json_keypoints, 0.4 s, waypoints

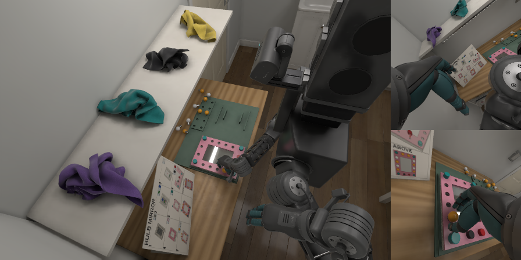R 303 69 68, -1 0 -100, 87 -50 -1, 42, tips 14 18 124, 24 75 125, 6 75 125, -10 41 63. L 72 374 574, 0 0 -100, -100 0 0, 96, tips 15 12 123, 21 -106 124, 4 -106 125, -13 -107 122. Base. Camera 159 537 1250, 28 -47 -84, -93 -36 -11
{"right": {"points": [303.7, 69.6, 187.8, 275.9, 84.7, 67.9, 329.5, 53.8, 67.6], "thumb": [14.5, 18.3, 124.3], "index": [23.5, 75.1, 125.3], "middle": [6.1, 75.4, 125.5], "ring": [-9.8, 41.0, 63.2]}, "left": {"points": [71.5, 374.3, 694.2, 13.5, 374.3, 574.2, 129.5, 374.2, 574.2], "thumb": [15.1, 12.0, 123.1], "index": [21.1, -105.7, 124.2], "middle": [4.0, -106.2, 125.3], "ring": [-12.5, -106.9, 121.5]}, "base": [0.0, 0.0, 0.000]}

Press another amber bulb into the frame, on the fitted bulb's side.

{"right": {"points": [304.2, 68.7, 196.2, 276.1, 83.9, 76.4, 330.3, 52.7, 76.1], "thumb": [14.6, 17.4, 124.4], "index": [23.5, 75.4, 125.2], "middle": [6.1, 75.5, 125.4], "ring": [-10.2, 40.6, 65.5]}}
